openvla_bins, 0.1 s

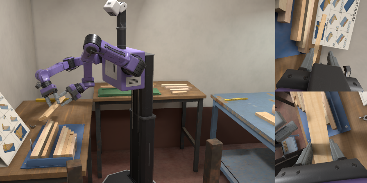R -540 82 1781, 41 90 -12, -89 43 14, 49. L -477 60 1693, -77 57 -29, -49 -82 -30, 42. Base. Camera 1530, 1 -96 -27

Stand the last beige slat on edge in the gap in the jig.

129 126 119 128 122 124 109 128 128 128 128 128 128 115 128 128 128
